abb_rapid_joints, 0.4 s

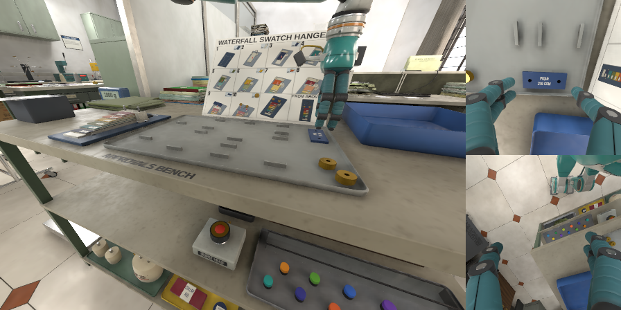R joints 116 94 -39 137 134 -107 -8, 286 -240 256, 0 -1 -100, 0 100 -1, 126, tips 0 -75 146, 12 74 147, -12 74 147. L joints 111 57 -77 88 -86 87 78, 570 149 55, 0 0 -100, 93 38 0, 90, tips 0 54 145, 12 -53 146, -12 -53 147. Torso joints 367. Base. Camera 161 61 138, 66 60 -45, 67 -74 0
T_ROB_R: MoveAbsJ [116.1,93.8,-38.9,137.3,134.1,-107.1,-8.1], vmax, fine, tool0;
T_ROB_R: g_MoveTo 126.1;
T_ROB_R: Set_thumb [0.0,-74.9,145.6];
T_ROB_R: Set_index [11.5,73.7,146.7];
T_ROB_R: Set_middle [-11.5,73.7,146.7];
T_ROB_L: MoveAbsJ [110.9,56.8,-76.5,88.3,-86.2,86.7,78.3], vmax, fine, tool0;
T_ROB_L: g_MoveTo 89.7;
T_ROB_L: Set_thumb [0.0,54.1,145.5];
T_ROB_L: Set_index [11.5,-52.6,146.4];
T_ROB_L: Set_middle [-11.5,-52.6,146.5];
Set_torso [367.1];
Set_base [0.0,0.0,0.0];

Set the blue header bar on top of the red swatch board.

T_ROB_R: Set_index [11.5,73.6,146.8];
T_ROB_L: MoveAbsJ [110.1,56.7,-76.8,88.3,-86.8,85.8,78.2], vmax, fine, tool0;
T_ROB_L: g_MoveTo 87.7;
T_ROB_L: Set_thumb [0.0,53.1,145.4];
T_ROB_L: Set_index [11.5,-51.6,146.4];
T_ROB_L: Set_middle [-11.5,-51.6,146.5];
